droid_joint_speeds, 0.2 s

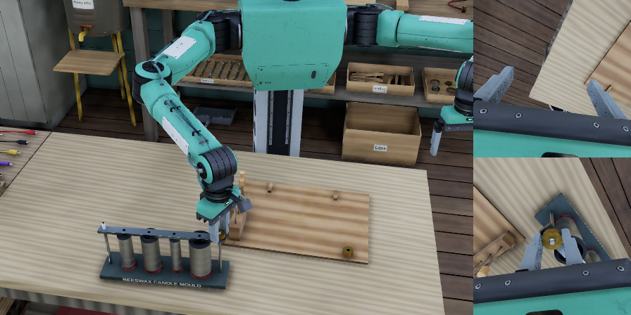R joints 94 29 -100 58 97 -85 -21, 767 -273 937, 0 0 -100, 75 -66 0, 28. L joints 102 54 -92 91 97 -97 37, 623 356 1048, 0 0 -100, 0 -100 0, 110. Torso joints 597. Camera 1808 -308 1923, -81 6 -59, 8 100 -1

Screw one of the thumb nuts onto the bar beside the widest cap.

[-0.01, 0.00, -0.02, -0.01, 0.02, 0.03, 2.05, 0.99, -0.01, 0.00, -0.01, 0.00, -0.01, 0.02, 0.00, 0.00, 0.008]
